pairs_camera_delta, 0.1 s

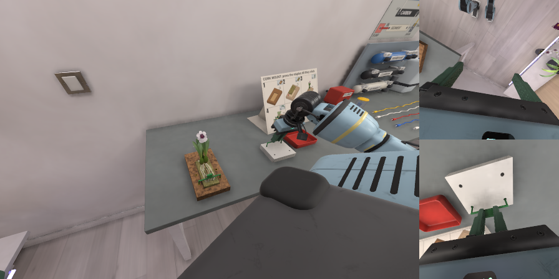R 309 -3 646, -9 57 82, -95 19 -23, 19. L -259 162 102, 0 77 64, -77 41 -49, 110. Base. Head -40 40. Camera 474, 0 -77 -64

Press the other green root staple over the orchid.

R: position x=+0 y=-5 z=-4 grip=-10 | base forward=+0 left=+0 turn_left=+0.0 | head pan=+0.1 tilt=-0.1
